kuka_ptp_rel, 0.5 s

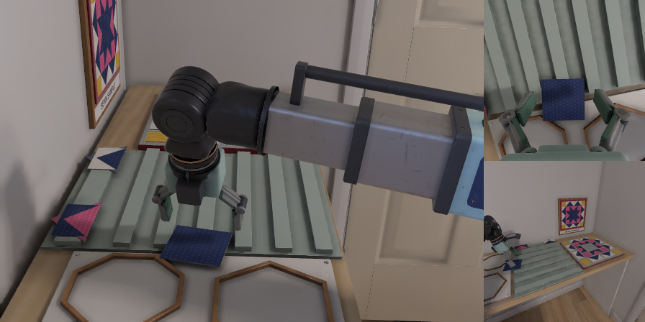R joints -25 94 81 80 -21 -92 -96, 651 194 50, 18 -31 -94, -87 -50 0, 96. Torso joints 546. Base. Camera 141 730 510, 57 -70 -44, -76 -65 4

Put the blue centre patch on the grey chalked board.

PTP_REL {A1 -0.78, A2 -0.57, A3 0.1, A4 0.1, A5 -0.03, A6 0.25, A7 0.93}
